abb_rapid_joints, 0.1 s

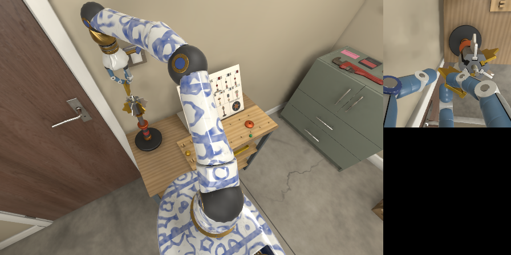R joints 17 49 61 59 -47 88 -119, 638 85 409, 11 -6 -99, -86 49 -12, 11, tips 0 -24 146, 8 2 147, -7 2 147. Torso joints 593. Base. Head -29 54. Camera 4 116 867, 51 -28 -81, -48 -88 0
MoveAbsJ [17.0,48.9,61.1,58.5,-47.4,88.3,-119.2], vmax, fine, tool0;
g_MoveTo 10.6;
Set_thumb [0.0,-23.9,146.5];
Set_index [7.9,2.5,146.8];
Set_middle [-7.4,2.3,146.6];
Set_torso [592.7];
Set_base [0.0,0.0,0.0];
Set_head [-28.6,54.3];

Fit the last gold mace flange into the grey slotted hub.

MoveAbsJ [17.8,48.5,61.2,59.5,-47.2,87.8,-119.1], vmax, fine, tool0;
g_MoveTo 14.4;
Set_thumb [0.0,-24.3,146.5];
Set_index [-10.8,0.6,136.8];
Set_middle [11.2,-0.5,136.0];
Set_head [-28.5,54.2];
